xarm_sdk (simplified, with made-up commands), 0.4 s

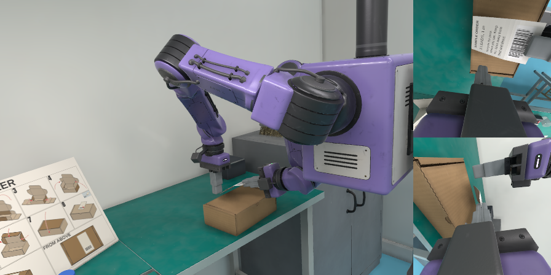R 419 -6 133, 96 0 -26, 26 0 96, 0. L 490 65 118, 0 0 -100, -100 5 0, 0. Base. Camera -206 752 504, 71 -67 -21, -70 -71 -9
right.set_servo_cartesian([418.8, -5.8, 133.0, 105.2, 0.2, 90.3])
right.set_gripper_position(2)
left.set_servo_cartesian([490.4, 65.2, 118.2, -179.9, -0.1, -92.6])
left.set_gripper_position(0)
base.move(0.0, 0.0, 0.0)

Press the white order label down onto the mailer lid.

right.set_servo_cartesian([414.7, -6.8, 120.7, 104.9, 0.0, 90.1])
right.set_gripper_position(0)
left.set_servo_cartesian([483.6, 56.2, 118.0, -179.9, -0.1, -90.4])
